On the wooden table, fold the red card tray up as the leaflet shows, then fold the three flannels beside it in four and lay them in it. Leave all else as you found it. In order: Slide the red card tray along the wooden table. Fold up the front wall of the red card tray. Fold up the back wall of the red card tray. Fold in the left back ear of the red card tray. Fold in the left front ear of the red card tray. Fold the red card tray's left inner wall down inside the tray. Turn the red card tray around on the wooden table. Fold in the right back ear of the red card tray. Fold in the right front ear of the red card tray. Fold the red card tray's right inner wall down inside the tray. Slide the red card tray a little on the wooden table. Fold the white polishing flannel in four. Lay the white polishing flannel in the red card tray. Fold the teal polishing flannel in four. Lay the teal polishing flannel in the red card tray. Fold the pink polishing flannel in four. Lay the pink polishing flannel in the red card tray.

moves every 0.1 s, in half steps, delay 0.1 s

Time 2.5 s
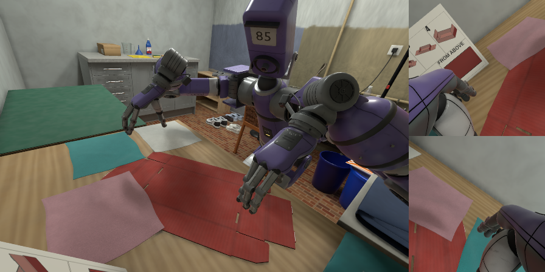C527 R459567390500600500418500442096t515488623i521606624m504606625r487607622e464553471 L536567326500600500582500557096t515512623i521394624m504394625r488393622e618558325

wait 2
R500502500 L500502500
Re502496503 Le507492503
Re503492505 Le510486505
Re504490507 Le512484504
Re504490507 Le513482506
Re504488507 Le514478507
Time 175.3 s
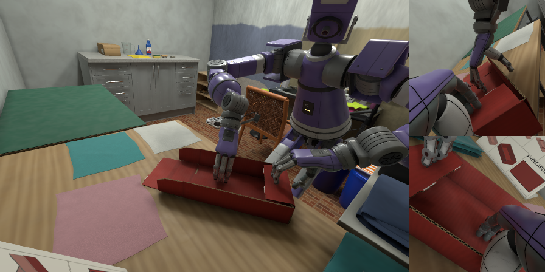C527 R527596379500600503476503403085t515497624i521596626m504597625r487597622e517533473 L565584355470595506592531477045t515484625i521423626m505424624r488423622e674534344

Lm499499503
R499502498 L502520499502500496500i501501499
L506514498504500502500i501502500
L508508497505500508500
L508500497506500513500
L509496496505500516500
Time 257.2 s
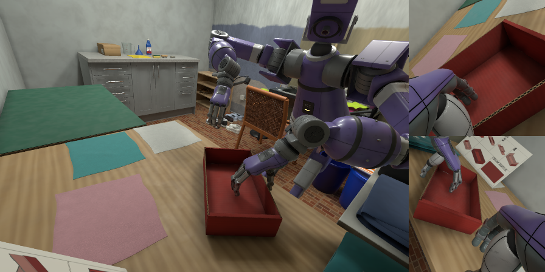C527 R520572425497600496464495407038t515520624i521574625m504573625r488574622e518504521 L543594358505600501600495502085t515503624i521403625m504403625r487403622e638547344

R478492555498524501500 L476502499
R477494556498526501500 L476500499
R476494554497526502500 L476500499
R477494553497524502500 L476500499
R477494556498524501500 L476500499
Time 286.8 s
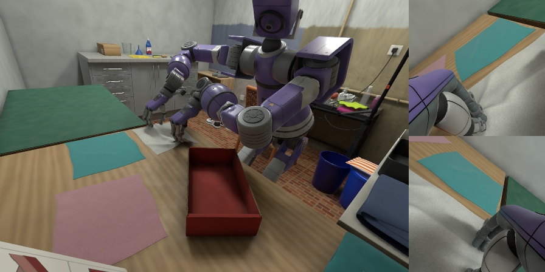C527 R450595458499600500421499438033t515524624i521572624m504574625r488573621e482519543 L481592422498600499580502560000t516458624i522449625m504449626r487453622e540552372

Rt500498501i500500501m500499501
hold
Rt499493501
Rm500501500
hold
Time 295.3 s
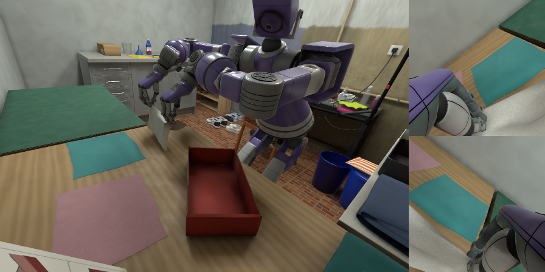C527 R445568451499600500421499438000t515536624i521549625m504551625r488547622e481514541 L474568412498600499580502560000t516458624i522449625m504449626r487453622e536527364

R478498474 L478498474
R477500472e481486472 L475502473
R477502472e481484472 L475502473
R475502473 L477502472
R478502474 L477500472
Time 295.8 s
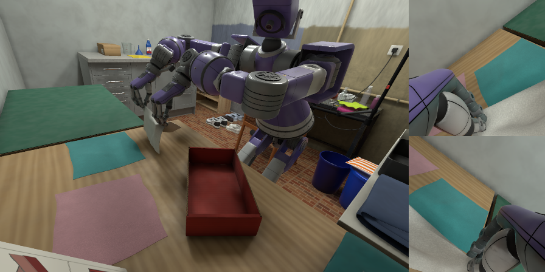C527 R438568444499600500421499438000t514537624i522549625m504551625r488547622e475510532 L467567404499600499580502560000t516458624i522449625m504449626r487453622e537527362

R478500474 L477500472
R478500476t503518494 L478502474e502492496
R486500485 L486502483
R496500493
R500500500i498489495m500494497
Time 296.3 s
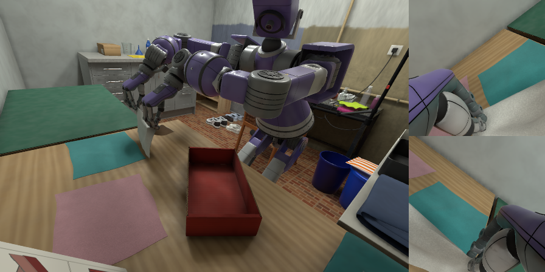C527 R434568439499600500421499438000t514538624i522549625m504551626r488547622e472509527 L463567398499600499580502560000t516458624i522450625m504449626r487453622e538525361

hold
hold
L500500500
hold
hold
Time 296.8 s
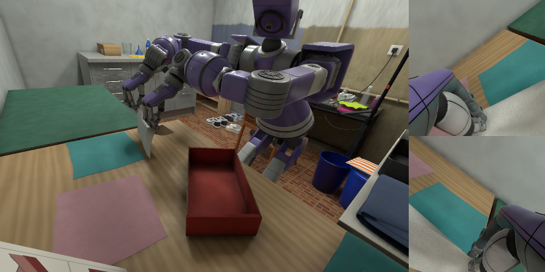C527 R434568439499600500421499438000t513538624i520549625m504551626r488547622e472509527 L463567398498600499580502560000t516458624i522449625m504449626r487453622e538526361

hold
hold
hold
hold
hold
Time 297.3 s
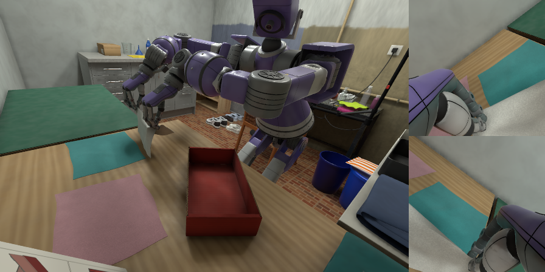C527 R434568439499600500421499438000t513538624i520549625m504551626r488547622e472509527 L463567398498600499580502560000t516458624i522449625m504449626r487453622e538526361

hold
hold
hold
hold
hold
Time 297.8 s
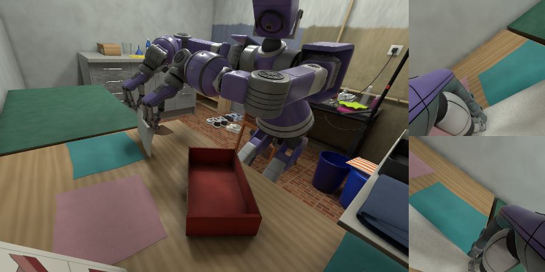C527 R434568439499600500421499439000t513538624i520549625m504551626r488547622e472509527 L463567399498600499580502560000t516458624i522449625m504449626r487453622e538526361

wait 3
R502502503490500511500 L504500502492500510500
R506502506481500522500 L505502504483500521500
R509504506480502528500 L509504506480500525500
R509504506480502528500 L508502505481500526500
R508504505479502526500 L507504503481500526500
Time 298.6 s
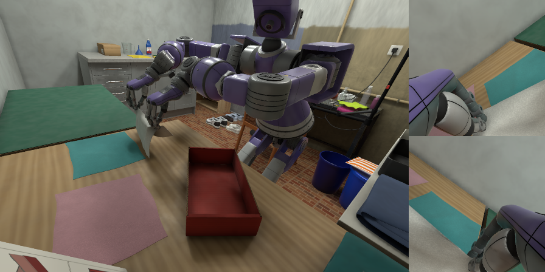C527 R435569439483598488423479440000t513538624i520549625m504551626r488547622e475513533 L463568399483598487578521558000t516458624i522449625m504448626r487453622e539527360

R506504506479502526500 L508504505480500525500
R507506507480500528500 L508504505480500525500e498504504
R507504507481500526500 L508506505481498526500e494504509
R504502502488500515500 L508506505481498526500
R500502500496500505500 L506506506484500523500
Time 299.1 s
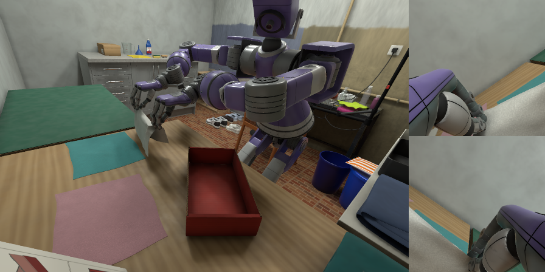C527 R436569440461587471430451448000t513538624i520549625m504551626r488547622e480519540 L465568400460587470569550552000t516457624i522449625m504448626r487453622e538529361

L502502503489500512500
R500500500
hold
L502500499500500500500
hold
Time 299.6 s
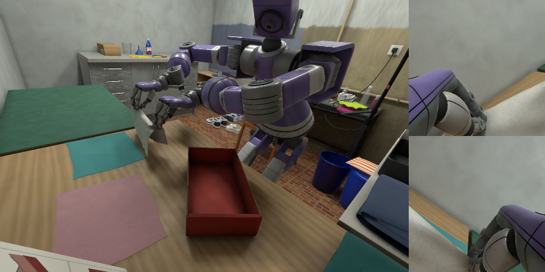C527 R436569440460587470431450448000t513538624i520549625m504551626r488547622e480519540 L465568400453581465565559549000t516457624i522449625m504448626r487453622e537531363

hold
hold
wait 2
R495490496 L495494496
R491482494 L491486494
R487480492 L490482492
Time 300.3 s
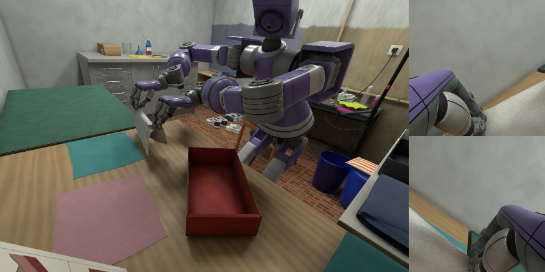C527 R435568439460587470431450448000t513538624i520549625m504551626r488547622e480519540 L464567399453581465565559549000t516457624i522449625m504448626r487453622e538530363

R488484493 L490484492
R500498500 L499498498
R510512508 L509512506
R514520510 L515520512
R514520510 L515520512e498508504
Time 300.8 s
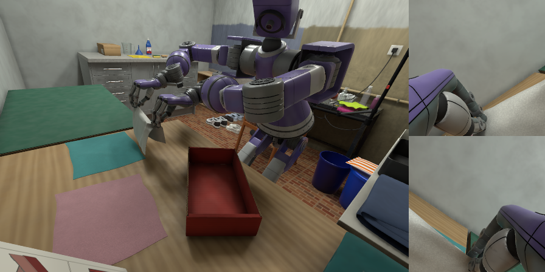C527 R435567439460587470431450448000t513538624i520549625m504551626r488547622e479519539 L464567399453581465565559549000t516457624i522449625m504448626r487453622e538530362

R515520512 L517520511e498506504
R518520512 L517518511
R518520512 L516520513
R516520513 L517520511
R515520512 L517520511
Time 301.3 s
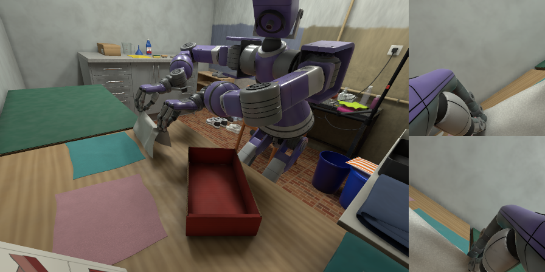C527 R440573443460587470431450448000t513538624i520549625m504551626r488547622e482521542 L469573403453581465565559549000t516457624i522449625m504448626r487453622e537534364

R517520511 L518520512
R518522512 L518522512
R519522514 L518524512
R519524514 L518524512
R518524512 L518522512e498512508
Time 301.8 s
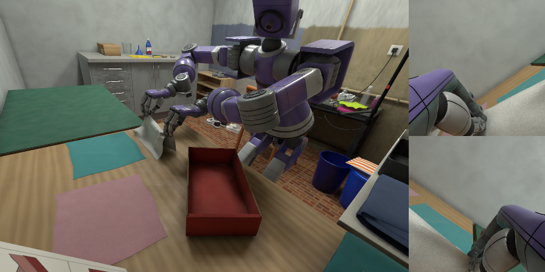C527 R444578446460587470431450448000t513538624i520549625m504551626r488547622e483522544 L473578406453581465565559549000t516457624i522449625m504448626r487453622e537538365

R518522512 L518524512e497510509
R519524514 L519524514
R518522512 L519522511
R518520512 L518520512
R518520512 L518520512
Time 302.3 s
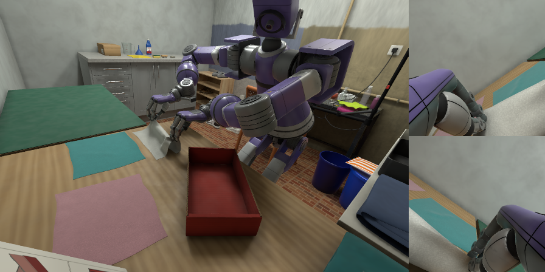C527 R449585449460587470431450448000t513538624i520549625m504551626r488547622e485523545 L478585409453581465565559548000t516457624i522449625m504448626r487453622e537542368

R518522512 L518520512
R517520511 L517520511e507526507
R517520511 L517520511e516538506
R515518512 L515518512e527552504
R514514510 L514516510e532556505
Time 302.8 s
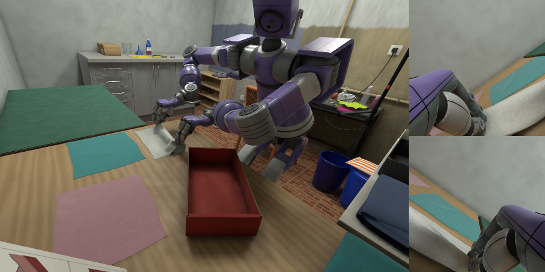C527 R454591453460587470431450448000t513538624i520549625m504551626r488547622e486525546 L483590413453581465565559549000t516457624i522449625m504448626r487453622e541552371

R513514508 L514514507e527546504
R513514508 L514514507e520532506
R513514508 L513514508e516526506
R511514510 L510514508e516526506
R507510507 L508510505
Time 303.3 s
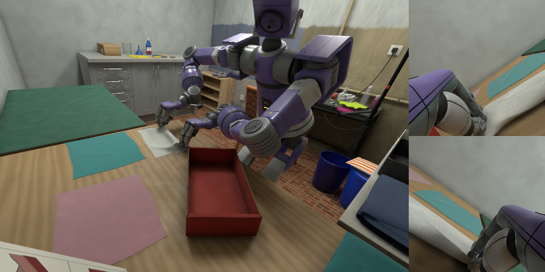C527 R458594455460587470431450448000t513538624i520549625m504551626r488547622e486525546 L487594415453581465565559548000t516457624i522449626m504448626r487453622e545560372

hold
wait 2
Rt503515495i500492497m501496498r499502500 Lt501487495i499507497m500505497r500498500
Rt503503498i501504500m500506499r499512501 L500500500t500500498i500494500m500495499r499489501
Rt502489500i500516501m500513500r499521501 Lt499516500i501484500m500488498r500479500
Rt502484500i500522500m500517500r500525501 Lt499522501i500480501m501484500r500476501
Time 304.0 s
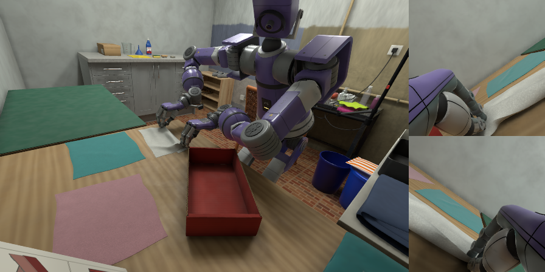C527 R458595456460587470431450448000t514538624i522551625m504554625r487553622e486526547 L487595416453581465565559548000t516457623i522446626m503446625r487447622e547562373

Rt501482500i499520499m500516500r501515499 Lt499522501i499482500m501484500r501485499
Ri500511500r501507499 Lt500511501i499491500m500489501r501493499
Rt500490501 Lt500508500i499498499m500495500
Rt499491501 Lt500508501
Rt499491502i500499500 Lt499509501
Rt499490502 Lt499509501
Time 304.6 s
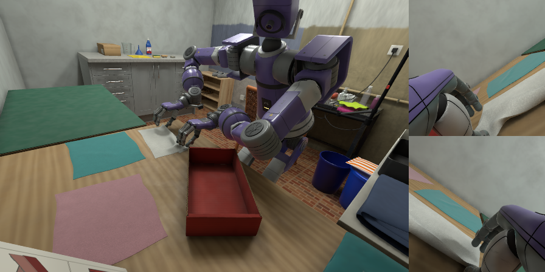C527 R458594456460586470431450448033t515525623i521573626m504572625r488573622e487525547 L487594415453581465564559549032t515475623i521428625m504428625r488428621e547562373

Rt499490502 Lt499510501
Rt499489502 Lt499510501
Rt499488502 Lt499511501
Lt499511502
Rt499487501 Lt499512502
Rt499486501
R501504502 L501504502t500512501
R502502503t499485501 L503500501t500513501e510510501
R503500505 L503496501e514514500
R505498504 L503494501t499511501e513514501
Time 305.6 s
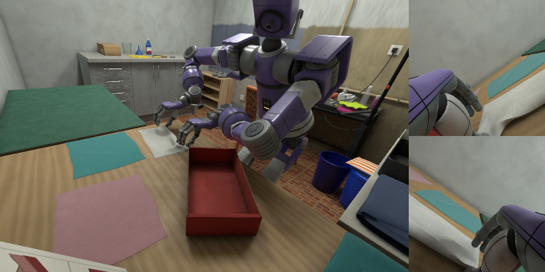C527 R458594456460586470431450448035t515522625i521572626m504572625r488573622e487525547 L487593415453581465565559549035t515478624i521428625m504428625r488427621e547563373

R503498505 L503494501e510512501
R502496503 L504492499e510512501
R498492504503496498500t500494500 L504486495502504496500t500503500e518508491
R491482504507488493500t500497500 L502478489506514491500t500497500e527502473
R485474503510484489500t500505500 L501472483508520487500t501492499e530492459
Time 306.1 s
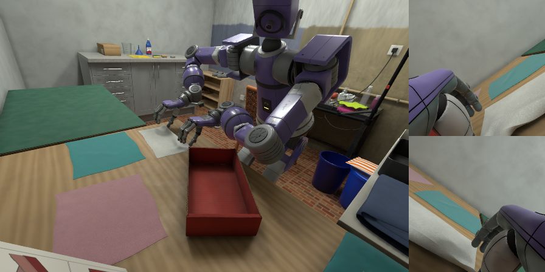C527 R458592457461587471431451447046t514512625i521572626m504572625r488573622e489524549 L488591415454582466566557548045t514488625i521428625m504428625r488427621e551566372

R486472500510482489500t500509499 L502470482509520485500t500491499e525480455
R484472501510480489500t500509499 L501470480509520485500e522470453
R485474503510482489500 L501472480509520485500t500497500e522466453
R485476503511480491500 L500476478507522486500e526462452
R486482504512476492500 L499482472503526486500
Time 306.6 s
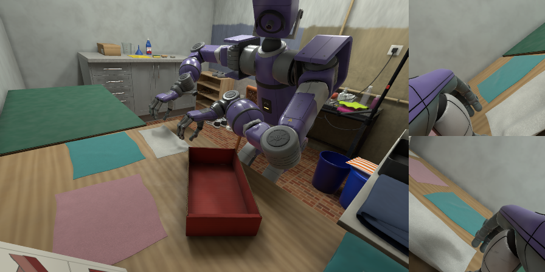C527 R455585458475593474437464431037t515520624i521572626m504572625r488573622e496519555 L489583411461590481582543538036t515479624i521428625m504428625r488427621e558560360

R484486505510472493500 L498486468502528484500
R484486505509472496500 L498486468502528484500
R484486505511474495500 L497486466503530486500
R486488504511474495500 L497486466503528486500
R486488504511472495500 L497486466500528486500
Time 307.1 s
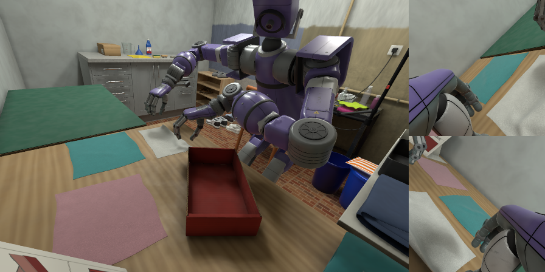C527 R451581459486597479454475415037t515521624i521572626m504572625r488573622e496517555 L489579403471595492594530516036t515479625i521428625m504428625r488427621e568548347

R488488503511472495500 L496488469500528486500
R488486503510472493500 L495488467502528484500e526448474
R486486504510472493500 L497486466502528484500
R486486504509472496500 L497486466502530484500
R488488503509472496500 L496488469503528486500
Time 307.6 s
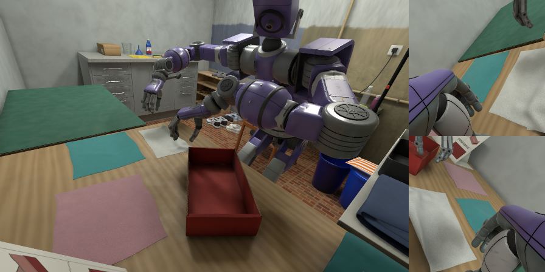C527 R447577461495599486477486404037t515521624i521572626m504572625r488573622e492518552 L489576394484599499598516489036t515479625i521428625m504428625r488427621e575535339

R491490504509478496500 L496490476502522489500
L500496488
L501498497
hold
hold
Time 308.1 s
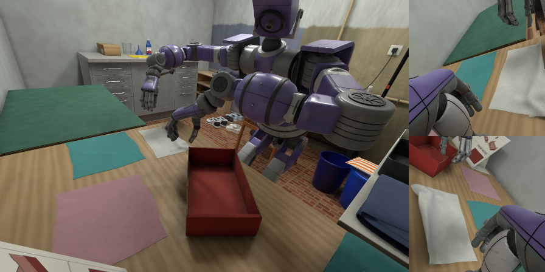C527 R445575461499600492492492401037t515521624i521572626m504572625r488573622e488519549 L488574389492600502596509474036t515479625i521428625m504428625r488427621e577529338

R494512483502502499500i500499500r500497500 L480514510499498498500t500498500r500503500
R490522466504504499500t501505499i500496499m500499500 L460526523499496496500t500493499i500503500m500502500
R488526460504506499500t500502500i500497500m500498500 L451530527499494496500t500497500i500502500r500502500
R488524460504506499500t500502500i500498500m500499500 L453528526499494496500t500496499i500502500e444510524
R490524459504506499500t500507499i500496499m500498500 L454528528498494497500t501491498i500505499m500503499e444508527
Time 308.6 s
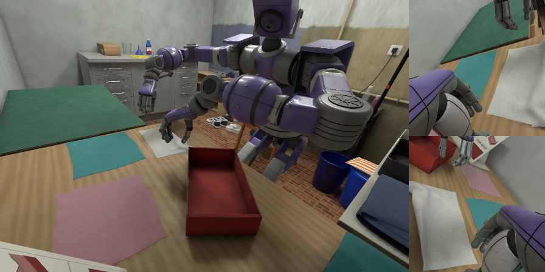C527 R443580455500600494488494401032t515523624i521569625m504571625r488570622e482522542 L480579394495600502597506478030t515475624i521430625m504429625r488430621e565532342

R489524462504506499500t500501500i500499500m501500500 L455526527498494497500t500501500i500501500m500501500
R489526462506506501500t501506499i500496499m500498500 L455528527499494496500
R490526463506506501500t500497501i500502501m500499500 L457530526499494496500
R494528476 L472532516
R501534490 L489532509
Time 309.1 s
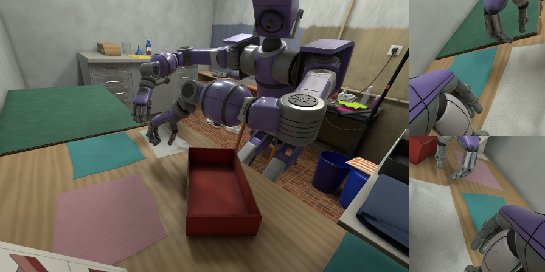C527 R441586445500600499483499401025t515528623i521566625m504569625r488570622e476525534 L469586400499600501598501482028t515475624i521431625m504431625r488430621e554535349

R503536498e497504495 L498534504
R502532499i500501500 L498534504
R501526497 L499528503
R502524499 L500522500
R500518500 L500518500
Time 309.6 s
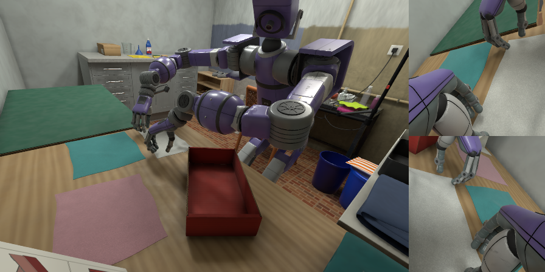C527 R441595443500600499483499401030t515524624i521569626m504569625r488570622e475527532 L468595402499600501598501483029t515475624i521431625m504431625r488430621e552540352

R498510501 L500512500
R501508502
hold
hold
R498508501
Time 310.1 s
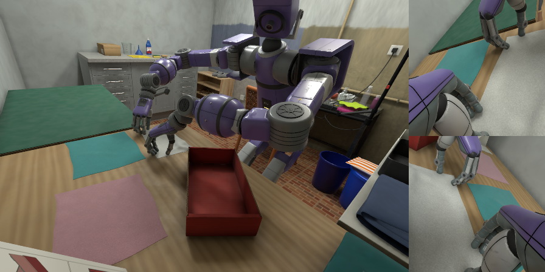C527 R441596443499600499483499401030t515524624i521570626m504569625r488570622e475528531 L468597402499600500598501483029t515475624i521431625m504431625r488430621e552542352

Lt500501500
Rt500503500i500496500m500498500r500497500 Lt500499500i500502500m500503500r500502500
Rt500505500i500494500m500496500r500495500 Lt500496500i500504500m500505500r500505500
Rr500495500
Ri500493499m500496500r500495500 L499504498i500505500m500505500r500505500
Rt500505500i500493500m500496501r500495500 Lt500496500i500505500m500505500r500505500
Rt500505500m500496501r500495500 Li500505500m500505500
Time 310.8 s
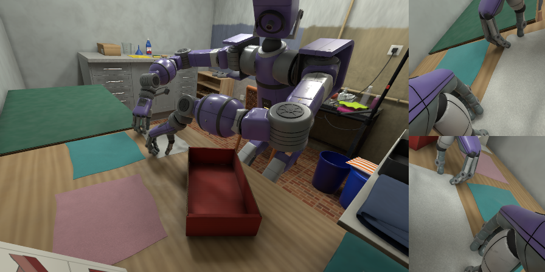C527 R441596443500600499483499401023t515527624i521564626m504565625r488564622e475528531 L468597402498600500598502483022t515472624i521435625m504435625r488435621e552542352

Rt500505500i500495500m500495500r500494500 Lt500496500i500505500m500505500r500505500
Rt500506500i500493500m500494500r500494500 Lt500496500i500505500m500505500r500505500
Rt500506499i500493499m500494499r500494500 Lt500496500i500506500m500505500r500505500
Rt500507500i500493500m500494500r500494500 Lt500496500i500506500m500505500r500505500
Rt500506500i500492499m500494500r500494500 Lt500496500i500507500m500506500r500505500
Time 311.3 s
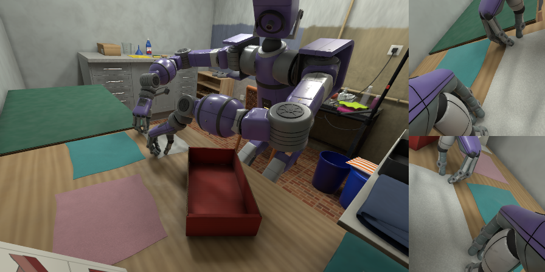C527 R441596443499600499483499401009t515532625i521554626m504557625r488555622e475528531 L467597402498600501598502483009t515467624i521442626m504443626r488443622e552542352

Rt500505500m500495500r500494500 Lt500495500i500507499m500506499r500505500
Rt500501499i500495498m500494499r500495499 Lt500495500i500508499m500506500r500505500
Rm500494499 Lt500495500i500507498m500505500r500505500
Rt501507498m500499499 Lt500495500m500505500r500505500
Rt501514497i499496499m500500499r500499500 Lt500494500m500503500
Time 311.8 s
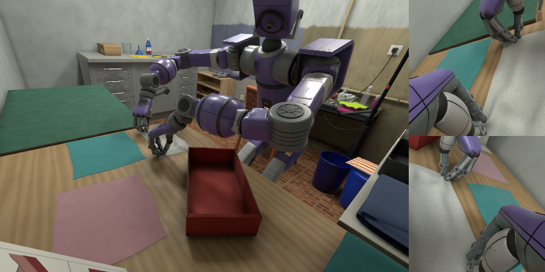C527 R441596443499600499483499401000t515535624i521547624m504549625r487548621e475528531 L468597402498600501598502483000t515462625i521451625m504451625r488450622e552542352

Rt502519494i499493497m500499498 Lt500493499
Rt502517494i498491496 Lt500492499
Rm500497499 Lt501493498i499502499m500502499
Lt501487495i499506498m500503498
Lt502481492i498510496m500505497
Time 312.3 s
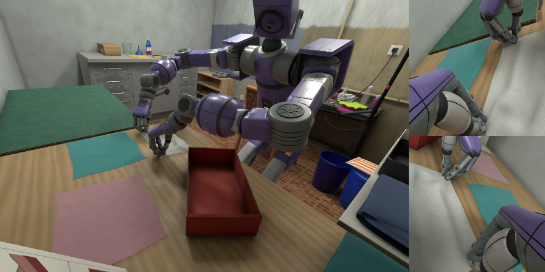C527 R441597443500600499483499401000t513542623i520548625m504549624r487547621e475528531 L468597402499600500598501483000t515459625i521450626m504453626r488453622e552542352

Lt502481492i498512495
hold
hold
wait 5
R498500501 L500498500
R498494501 L500492500e498486497
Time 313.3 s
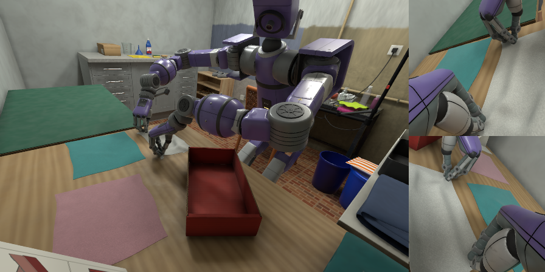C527 R441597443500600499483499401000t513542623i520549625m504548624r487547621e475528531 L468597402499600501598502483000t514456624i520449626m503454625r488453622e552542352

R500488500 L499488498e498486497
R501486502 L500484500
R504484502i500490496 L504482502
R505482504 L505480504
R508480505i500491496r500504500 L506480506t502499500i501503499m501496500r500496500
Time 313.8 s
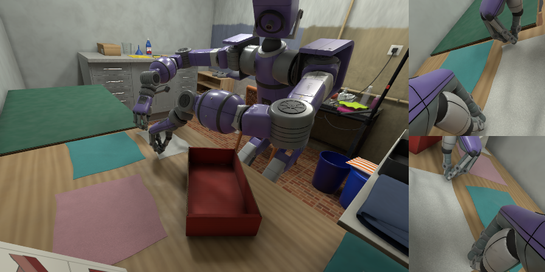C527 R441593444500600499483499401000t513543623i520549625m503549624r487547621e475527532 L468593402499600500599501483000t514455624i520448626m503454625r488453622e552539352

R508482505 L508480505
R508482505 L508480505t501500500i501503499
R505482504t503509497i499493497m501498499 L507480507
R505482504t502500500i500499499m501501500 L506480506t500498499
R507482503t502499500i501500500m500501500 L508480505
